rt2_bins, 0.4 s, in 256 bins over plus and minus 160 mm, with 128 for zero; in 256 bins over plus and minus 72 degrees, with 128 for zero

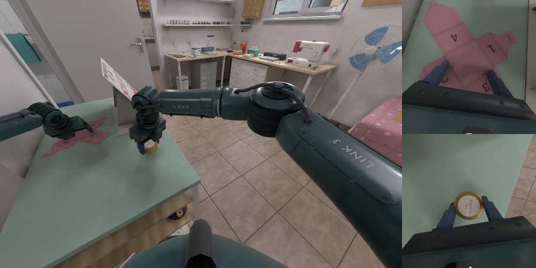R 485 195 49, 16 25 -95, 83 -55 -1, 58. L 600 568 17, 52 32 -79, 52 -85 0, 90. Base. Head 0 39. Camera 115 0 405, 78 0 -63, 0 -100 0

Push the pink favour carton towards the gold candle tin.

0 128 128 128 128 128 128 138 67 90 127 118 143 127 46 128 128 128 128 128
